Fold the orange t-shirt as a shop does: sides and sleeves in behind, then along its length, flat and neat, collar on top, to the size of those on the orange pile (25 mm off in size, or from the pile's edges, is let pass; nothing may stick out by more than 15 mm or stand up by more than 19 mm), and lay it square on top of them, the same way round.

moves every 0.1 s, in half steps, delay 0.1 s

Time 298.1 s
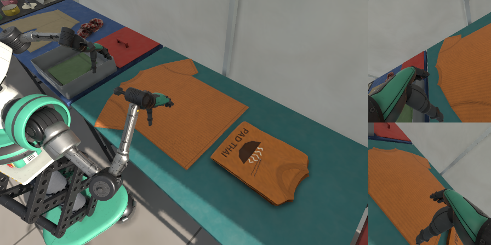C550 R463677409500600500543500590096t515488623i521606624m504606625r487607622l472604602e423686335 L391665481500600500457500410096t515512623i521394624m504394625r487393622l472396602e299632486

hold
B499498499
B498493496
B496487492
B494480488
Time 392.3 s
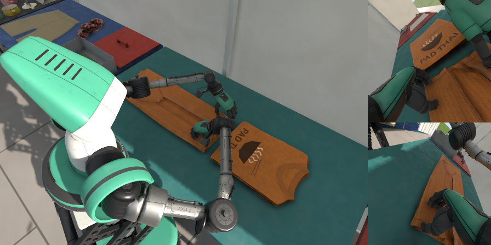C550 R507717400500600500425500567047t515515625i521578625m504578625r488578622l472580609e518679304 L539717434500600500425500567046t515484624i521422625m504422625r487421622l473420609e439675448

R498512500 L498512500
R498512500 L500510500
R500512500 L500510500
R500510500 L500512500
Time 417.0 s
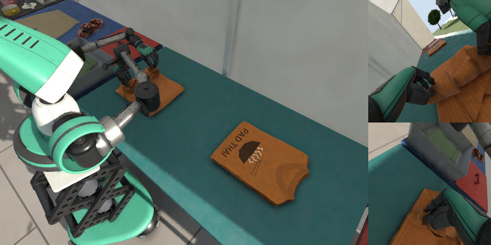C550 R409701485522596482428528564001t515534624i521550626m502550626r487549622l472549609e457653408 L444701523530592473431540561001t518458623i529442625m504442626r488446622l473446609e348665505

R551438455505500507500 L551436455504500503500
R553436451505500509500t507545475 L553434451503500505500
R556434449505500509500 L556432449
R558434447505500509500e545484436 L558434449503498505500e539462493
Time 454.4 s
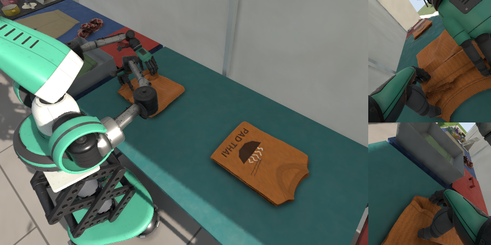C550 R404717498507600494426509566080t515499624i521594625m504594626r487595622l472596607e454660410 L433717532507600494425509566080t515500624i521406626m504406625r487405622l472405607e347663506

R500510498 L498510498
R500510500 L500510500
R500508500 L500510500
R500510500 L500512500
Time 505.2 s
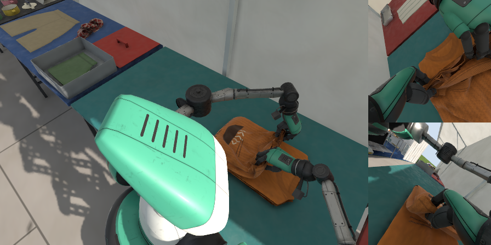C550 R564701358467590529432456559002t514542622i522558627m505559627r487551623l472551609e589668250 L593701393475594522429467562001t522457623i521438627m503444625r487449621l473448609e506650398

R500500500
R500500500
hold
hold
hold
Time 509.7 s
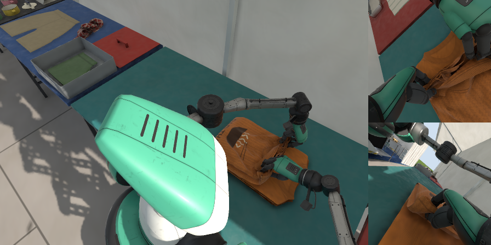C550 R569706354462587533434450557002t515542622i523558627m505560627r487552623l472552610e588672245 L598706388467590529432456559002t522458623i521438627m503444625r487448622l472447609e516651386

Rt500467502i498520499r500528499l501524500 Lt493533501i500479498m500475500r500474499l501475499
Rt501467501i498523499m500517500r501518498l502515498 Lt495534500i500479499m500481500l502483498
Rt500486500i500510499m500508500r501509499l502509498 Lt498514500i500492500m500491500r500491499l501492498
Rt500497500i500504500 Lt500503500m500498500
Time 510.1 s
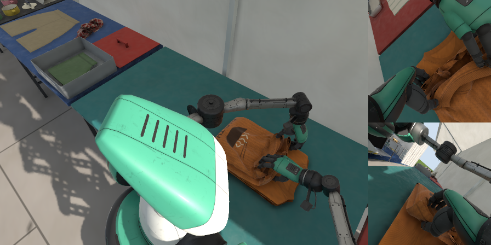C550 R569706353462587533434450557051t515513624i521579626m504579625r487581622l471580611e588672245 L598706388467590529432456559054t515487624i521418625m504419625r487420622l472418610e516651386

Rt500503500r500501500 Lr501500500l500499500
Lt501491500i500504500m500502500r500504500l500504500
Lt501483499i500509500m500504500r500505500
Lt501483498i500509499m500505499r500505500l500505500
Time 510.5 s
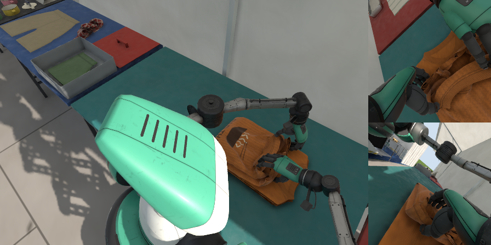C550 R569706354462587533434450557058t515510624i521583626m504583625r488583622l472586609e588672245 L598706388467590529432456559058t515490624i521417625m504417625r488418622l472416609e516651386

Lt500490499i500507500m500506500r500506500l500505500
Lt500497500i500504500m500506500r500507500l500507500
R502498498 L502500498t500501500i500503500m500505500r500507500l500507500
R503498496 L505500497t500502501r500506500l500506500
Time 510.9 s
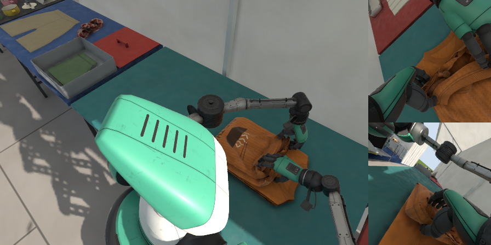C550 R569706354462587533434450557057t515511624i521583626m504583625r488583622l472586609e588672245 L598706388467590529432456559035t516475623i521426625m504423625r487425622l472423609e516651386

R505500495 L507500495m500503500r500504500l500504500
R505500493 L507498495t500502500
R507500493 L505498493t500501500r500502500l500502500
R507498493 L505498493
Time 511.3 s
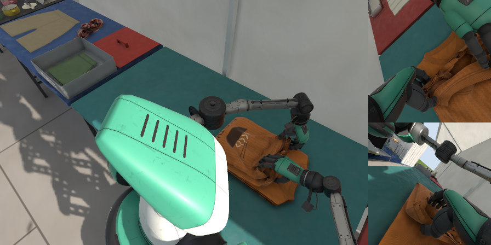C550 R570706353462587533435450557057t515511624i521583626m504583625r488583622l472586609e588672245 L599706387467590529432456559034t516477624i521428625m504427625r487431622l472429609e518651384

R507498495 L507500493t500501500
R507498493 L509500493
R507500493 L509500493
R507500493 L507498493
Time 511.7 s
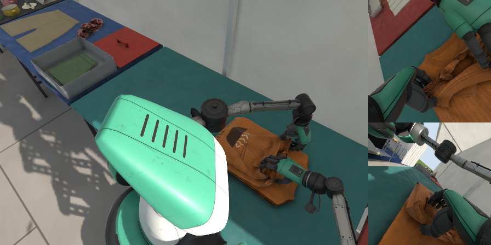C550 R572706351462587533434450557057t515511624i521583626m504583625r488583622l472586609e588672244 L601706386467590529432456559035t515478624i521428625m504428625r488433622l472431609e520652381

R507500493 L507498493
R507500493 L507498495
R507500493 L507500495t500501501i500500501
R505498495 L505500493
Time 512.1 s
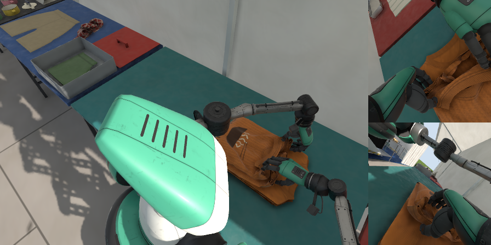C550 R573706350462587533434450557057t515511624i521583626m504583625r488583622l472586609e587672243 L602706385467590529432456559035t515478624i521428625m504428625r488433622l472431609e521652377

R505498495 L505500493
L505498495t500499500i500501500r500501500l501501500
R503500496 L505498497i500502500m500501501r500502500l501502500
hold
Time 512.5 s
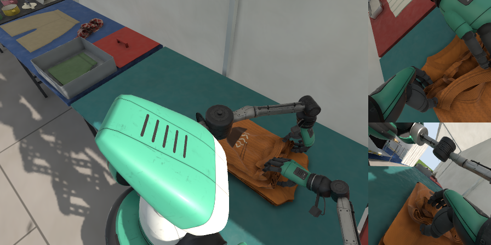C550 R574706349462587533434450557057t515511624i521583626m504583625r488583622l472586609e587672242 L603706383467590529432456559036t515479625i521428626m504428625r488433622l472431609e523652373

L500500500t500499500m500501500l500501500
R500498500 Lt500498500i500501500m500502500r500501500l500501500
hold
Lr500501500l500501500
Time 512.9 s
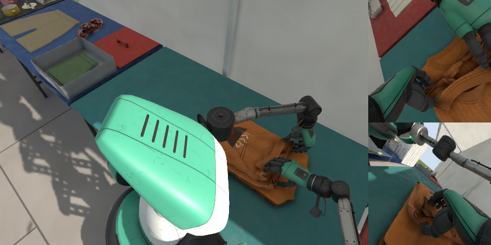C550 R575706349462587533434450557057t515511624i521583626m504583625r488583622l472586609e587672242 L604706383467590529432456559033t515478624i521430626m504429625r488435622l473433609e524652371

Lt500499500i500501500m500501500r500501500l500501500
Lt499499500r500501500l500502500
Li500502500m500501500r500501500
Lt500498500r500501500
Lm500501500r500501500
Li500501500m500501500r500502500l500501500
R500500498 L500498498t500499500m500502500
R503500492498500498500 L507500493498500498500t500499500i500501500l500501500
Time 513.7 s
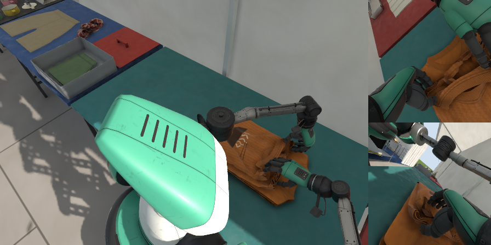C550 R575706349462587533434450557057t515511624i521583626m504583625r488583622l472586609e587672242 L604706383467590529432456559028t515475625i521432626m504432626r488437622l473435609e524652372

R504500482497500495500 L510500487497502495500t500498500i500501500r500501500l500501500
R507498477495500493500e502482484 L508500487i500501500m500501500r500501500l500501500
R508500475493500493500 L505500495498500498500i500502500l500502500e506500483
R506498485 L502500498t500501500i500498500m500498500r500493500l500493500e507500481
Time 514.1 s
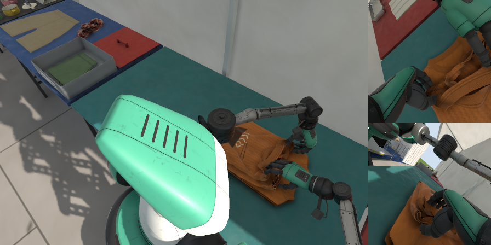C550 R576706346465588531433453558057t515511624i521583626m504583625r488583622l472586609e587670240 L605706381469591528432458560025t515473625i521433626m504433626r488439622l473436609e524652370

Lt500507500i500492500m500492500r500487500l500487500e503500490
R500500498 Lt500513500i500487500m500487500r500487500l499483500
Lt500515500i500486500m500486500r500485500l501487500
Lr500489500
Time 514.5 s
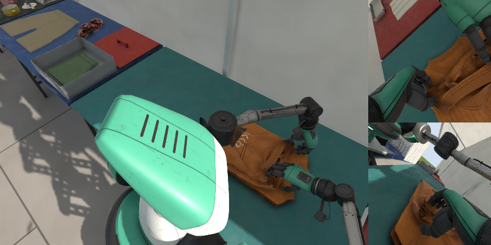C550 R577706344466590529432455559057t515511624i521583626m504583625r488583622l472586609e587669239 L606706381469591527431459560037t515479625i521427626m504427626r488428622l472425609e525652367

Lr500492500l501495500
Ll500496500
hold
hold
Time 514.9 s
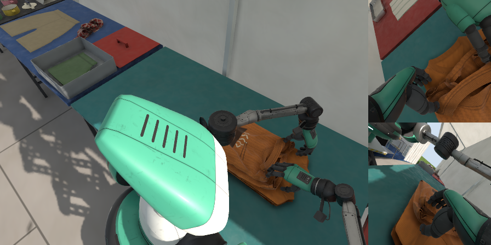C550 R577706344466590529432455559057t515511624i521583626m504583625r488583622l472586609e587669239 L606706381469591527431459560057t515490625i521418626m504417626r488417622l473415609e525652367

hold
R500498498496500497500 L500496500498500498500e493498523
R501500494495500493500 L502494498495500495500e482496544
R501500492493500491500 L502494498493500491500e482496556
R503500490491500491500 L503496496491500491500
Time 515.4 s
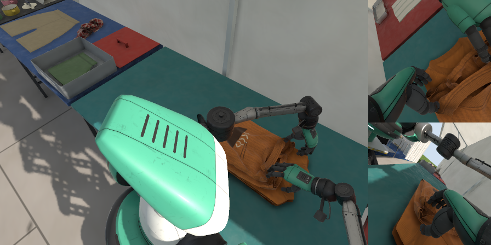C550 R577706343469591527431459560057t515511624i521583626m504583625r488583622l472586609e587668239 L606706381471592525430461561057t515490625i521418626m504417626r488417622l473414609e524652371

R505496491491500491500 L505494495489500488500
R506502489489500488500 L505496495488500488500
R505502491490500486500 L507496495488500486500
R505502491488500486500 L507498495488500486500
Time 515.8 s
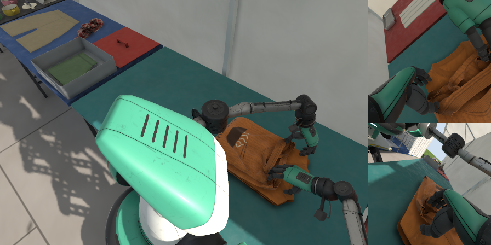C550 R578707341476595521428468562057t515511624i521583626m504583625r488583622l472586609e588666238 L607705380478596518428472563057t515490625i521418626m504417626r488417622l473414609e520652380

R505504493488500486500 L507500495486500484500
R505506495488500486500 L507500493486498484500
R505506495488500486500 L507504495486498484500
R507504495488500486500 L507508493488500484500
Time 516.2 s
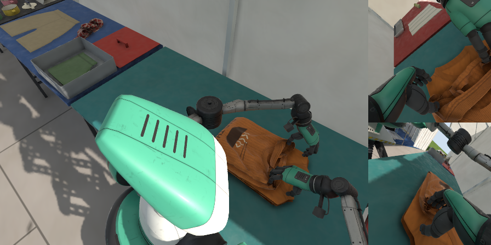C550 R580708339485598513426481564057t515511624i521583626m504583625r488583622l472586609e588663239 L609705378489599509425485565057t515490625i521418626m504417626r488417622l473414609e516654387

R507504495488500486500 L507512493488502484500
R507502493488500486500 L509510491488500486500
R507500491488500486500 L509510491488500486500
R509498491490500486500 L512506488488500486500
